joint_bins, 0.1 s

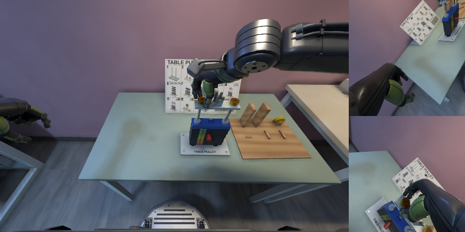R joints 122 43 -102 124 82 -69 65, 423 -89 299, 0 -1 -100, 94 34 -1, 33, tips 14 23 124, 24 70 125, 6 71 125, -10 42 63, -21 39 57. L joints 59 117 -49 126 117 -55 -14, 311 396 276, 0 -1 -100, -90 43 -1, 23, tips 15 -20 125, 15 -74 125, 6 -43 74, -10 -40 66, -21 -39 60. Torso joints 339. Base. Head 0 49. Camera 98 1 585, 66 0 -75, 0 -100 0

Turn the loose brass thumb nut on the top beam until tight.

119 133 134 119 148 138 76 87 128 128 128 128 128 128 128 128 128 128 128 128 128 128 128 128 128 128 128 128 128 128 61 128 128 128 128 128 128 128 128 128 128 128 128 128 128 128 128 128 128 128 128 128
